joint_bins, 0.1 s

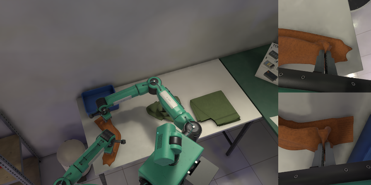R joints 94 21 -97 85 -86 85 -21, 638 -54 70, 0 0 -100, 100 -10 0, 4. L joints 87 34 -89 123 87 -91 -64, 446 88 64, 0 0 -100, -47 88 0, 4. Torso joints 529. Base. Camera -149 489 1650, 39 -45 -80, -77 -64 -1

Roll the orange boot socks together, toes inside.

127 127 127 126 127 127 128 11 127 129 127 127 126 129 127 10 128 128 128 128
